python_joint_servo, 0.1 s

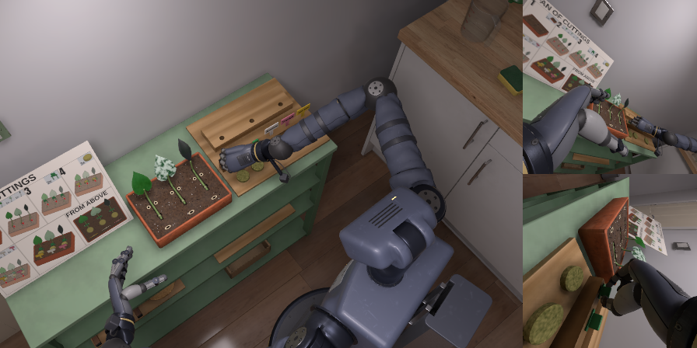R joints 102 41 -125 105 21 -26 27, 632 -133 67, 70 -19 -69, 27 96 0, 8, tips 15 30 124, 16 62 125, 7 44 69, -10 40 61, -21 40 55. L joints 27 26 29 102 87 -93 45, 516 303 254, 1 -98 -19, -100 -2 6, 96, tips 15 12 123, 21 -106 124, 4 -106 125, -13 -107 122, -28 -104 102. Torso joints 615. Base. Camera 56 451 1480, 29 -38 -88, -78 -63 2
right.servo_j([1.784, 0.710, -2.183, 1.833, 0.370, -0.459, 0.476])
right.gripper.move(0.008)
right.move_thumb(0.015, 0.030, 0.124)
right.move_index(0.016, 0.062, 0.125)
right.move_middle(0.007, 0.044, 0.069)
right.move_ring(-0.010, 0.040, 0.061)
right.move_little(-0.021, 0.040, 0.055)
left.servo_j([0.480, 0.455, 0.512, 1.780, 1.522, -1.621, 0.779])
left.gripper.move(0.096)
left.move_thumb(0.015, 0.012, 0.123)
left.move_index(0.021, -0.106, 0.124)
left.move_middle(0.004, -0.106, 0.125)
left.move_ring(-0.013, -0.107, 0.122)
left.move_little(-0.028, -0.104, 0.102)
torso.move(0.615)
base.move(0.000, 0.000, 0.000)

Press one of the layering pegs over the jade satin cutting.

right.servo_j([1.788, 0.709, -2.185, 1.833, 0.373, -0.459, 0.475])
right.gripper.move(0.000)
right.move_thumb(0.017, 0.045, 0.119)
right.move_index(0.018, 0.048, 0.121)
right.move_middle(0.007, 0.044, 0.067)
right.move_ring(-0.010, 0.040, 0.059)
right.move_little(-0.021, 0.040, 0.054)
